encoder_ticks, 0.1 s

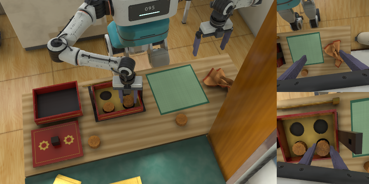R joints 93 45 -92 106 92 -89 78, 448 -192 58, 0 0 -100, 29 96 0, 53. L joints 107 49 -78 110 110 -110 65, 390 215 228, 0 0 -100, 0 100 0, 128. Torso joints 245. Base. Camera 1152 -358 1227, -53 16 -84, 28 96 1
3101,2556,1002,3249,3092,1033,2933,53,3271,2605,1165,3295,3305,800,2793,128,245,0,0,2048

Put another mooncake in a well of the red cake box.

3092,2554,999,3247,3083,1040,2934,50,3271,2604,1165,3295,3304,801,2793,128,246,0,0,2048
